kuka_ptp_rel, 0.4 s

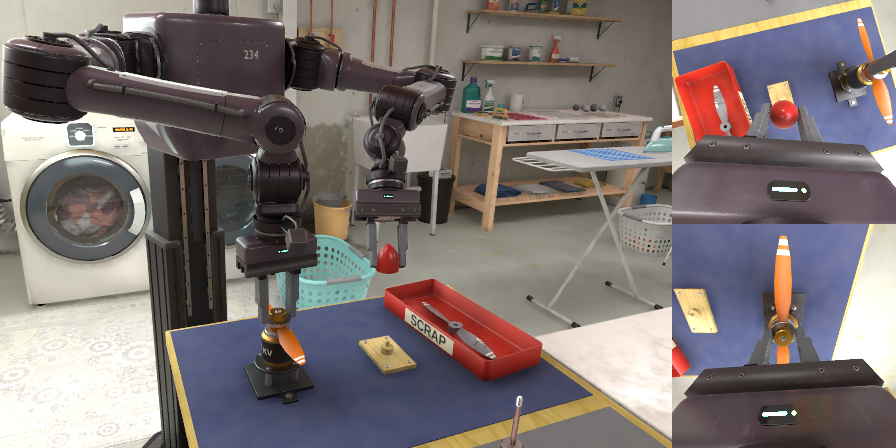R joints 89 38 -100 98 -80 -3 165, 476 -157 982, 0 0 -100, -25 -97 0, 34. L joints 78 44 -87 112 -58 -23 -71, 511 52 1024, 40 -33 -86, -64 -77 0, 38. Torso joints 827. Camera 1066 -602 1366, -69 66 -31, 68 73 3

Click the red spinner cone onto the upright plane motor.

R: PTP_REL {A1 10.86, A2 -2.74, A3 -15.28, A4 1.84, A5 10.33, A6 6.99, A7 -42.06}
L: PTP_REL {A1 -0.30, A2 -0.05, A3 -0.18, A4 -0.17, A5 0.39, A6 -0.23, A7 -0.32}
L: GRIP(28.5)
SET_torso({t1 2.8})
